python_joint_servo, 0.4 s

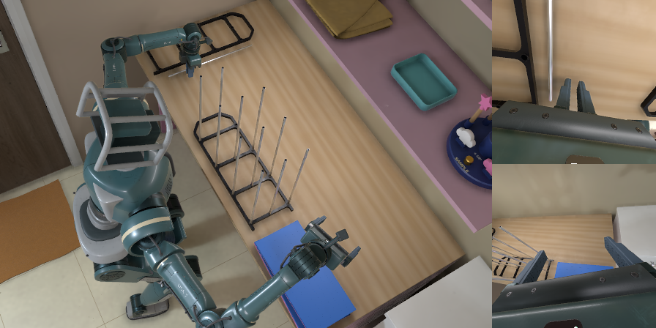R joints 111 75 -69 87 -76 77 -9, 513 -413 446, 74 36 -57, 44 -90 0, 110. L joints 15 78 -15 85 -97 93 4, 368 542 42, -8 -8 -99, 10 -99 7, 13. Torso joints 310. Base. Camera 8 -785 1728, 23 44 -87, 94 -32 8
right.servo_j([1.933, 1.315, -1.201, 1.522, -1.327, 1.343, -0.157])
right.gripper.move(0.110)
left.servo_j([0.255, 1.356, -0.270, 1.483, -1.699, 1.629, 0.070])
left.gripper.move(0.013)
torso.move(0.310)
base.move(0.000, 0.000, 0.000)

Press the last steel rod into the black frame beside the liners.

left.servo_j([0.310, 1.325, -0.320, 1.453, -1.778, 1.704, 0.142])
